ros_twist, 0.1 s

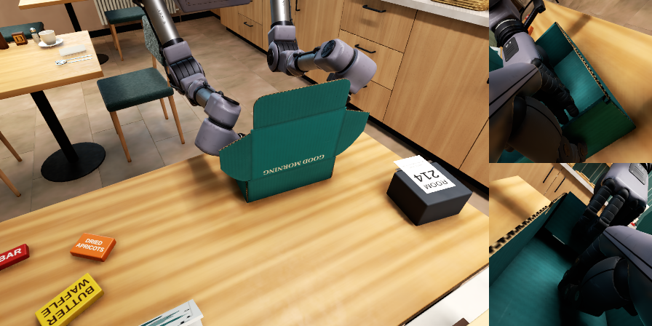R 556 -19 15, 5 31 -95, 4 95 32, 0, tips 15 49 122, 21 53 126, 5 45 122, -12 43 56, -28 40 51. L 542 94 57, 7 0 -100, 2 100 0, 30, tips 15 -25 123, 23 -70 124, 5 -69 124, -12 -42 59, -27 -39 54. Base. Camera 1101 -300 567, -71 25 -66, 36 93 -4

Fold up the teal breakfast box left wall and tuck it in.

right_twist: {linear: {x: 0.000, y: 0.000, z: 0.000}, angular: {x: 0.00, y: 0.00, z: 0.00}}
right_gripper: {position: 0.000}
right_thumb: {thumb_x: 0.000, thumb_y: 0.000, thumb_z: 0.000}
right_index: {index_x: 0.000, index_y: 0.000, index_z: 0.000}
right_middle: {middle_x: 0.000, middle_y: 0.000, middle_z: 0.000}
right_ring: {ring_x: 0.000, ring_y: 0.000, ring_z: 0.000}
right_little: {little_x: 0.000, little_y: 0.000, little_z: 0.000}
left_twist: {linear: {x: 0.000, y: 0.013, z: -0.015}, angular: {x: 0.15, y: 0.01, z: 0.04}}
left_gripper: {position: 0.007}
left_thumb: {thumb_x: 0.004, thumb_y: -0.023, thumb_z: -0.004}
left_index: {index_x: 0.003, index_y: 0.013, index_z: -0.003}
left_middle: {middle_x: 0.000, middle_y: 0.013, middle_z: -0.004}
left_ring: {ring_x: -0.001, ring_y: 0.002, ring_z: 0.013}
left_little: {little_x: 0.000, little_y: 0.000, little_z: 0.000}
cmd_vel: {linear: {x: 0.000, y: 0.000}, angular: {z: 0.00}}
